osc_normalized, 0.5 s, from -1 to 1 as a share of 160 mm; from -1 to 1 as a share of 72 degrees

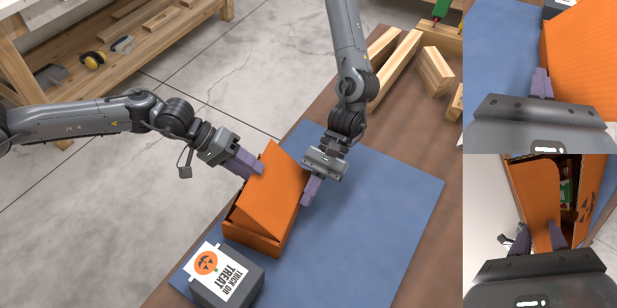R 310 74 954, 70 41 -59, -54 -23 -81, 37. L 418 146 875, 18 -77 -62, -97 -23 0, 0. Base. Camera 652 -239 1596, -50 38 -78, 65 75 -5

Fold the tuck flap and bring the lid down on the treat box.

[-0.071, -0.029, -0.161, 0.066, -0.144, -0.001, 0.23, 0.000, 0.000, 0.000, 0.000, 0.000, 0.000, 0.99, 0.000, 0.000, 0.000]
